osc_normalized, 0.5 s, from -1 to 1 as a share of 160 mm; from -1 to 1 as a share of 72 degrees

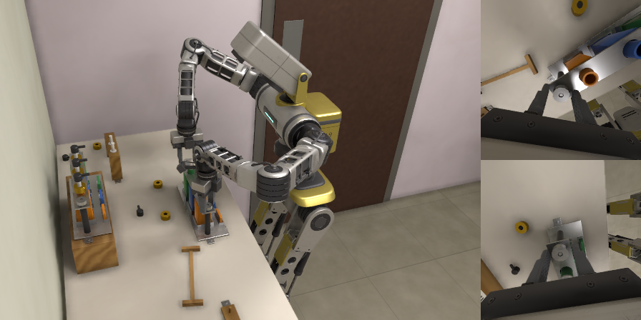R 375 -122 983, 0 1 -100, -100 3 0, 42. L 377 148 982, 0 0 -100, -72 -69 0, 43. Base. Camera 706 1324 1983, -29 -78 -56, -94 33 3

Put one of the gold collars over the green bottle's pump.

[0.019, -0.007, 0.146, 0.000, 0.001, 0.043, 0.24, 0.005, 0.024, 0.132, 0.000, 0.000, 0.021, 0.23, 0.000, 0.000, 0.000]
